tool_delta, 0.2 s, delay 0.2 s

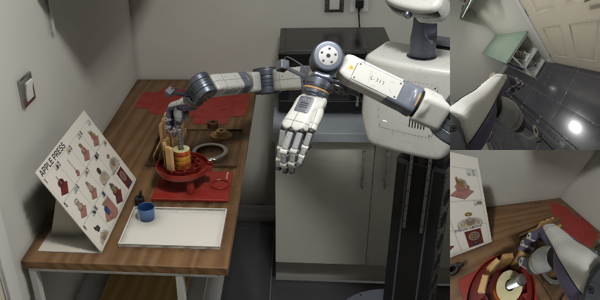R -207 866 1825, -24 97 -9, -49 -5 87, 6, tips 15 37 124, 24 58 125, 5 58 125, -10 43 56, -22 42 51. L 131 642 1207, 0 100 0, 59 0 81, 96, tips 15 12 123, 21 -106 124, 4 -106 125, -13 -107 122, -28 -104 102. Base. Camera 1059, -2 46 89, 100 4 0

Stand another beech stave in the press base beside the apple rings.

R495499517500500500494t503525489i497487495m500488494r500500500l501499501 L500500500
